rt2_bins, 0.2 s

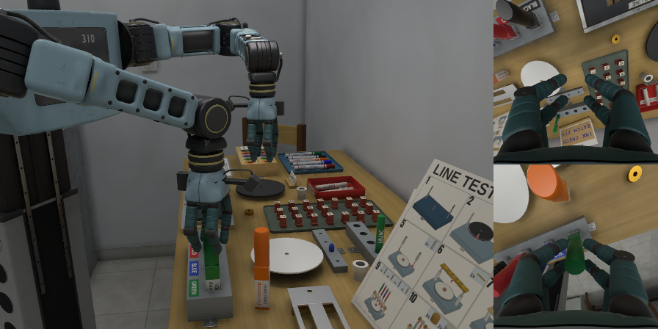R 464 -47 138, 0 0 -100, 24 -97 0, 20, tips 18 -18 131, 19 18 131, -19 18 131, -19 -18 131. L 417 255 215, 0 0 -100, -26 96 0, 25, tips 19 21 131, 19 -20 131, -19 -20 131, -19 21 131. Base. Camera 865 -627 487, -47 84 -29, 88 48 -2

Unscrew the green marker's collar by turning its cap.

0 128 129 127 128 128 43 210 128 128 128 128 128 128 128 128 128 128 128 128 128 128 128 128 128 128 197 128 128 128 128 128 128 128 128 128 128 128 128 128 128 128
